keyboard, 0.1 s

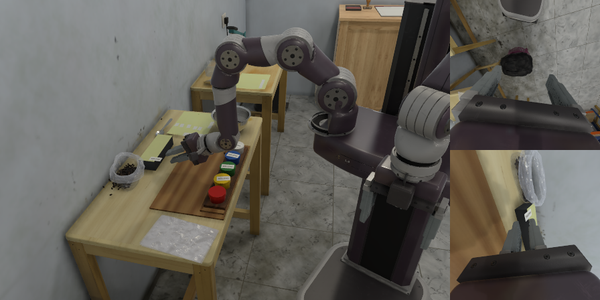R -209 694 1019, -88 43 22, -41 -91 10, 20. L 280 475 456, 0 100 0, 77 0 -63, 94. Base. Camera 755, -2 55 83, 100 4 0

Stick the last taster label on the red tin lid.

R> a4 f2 w1
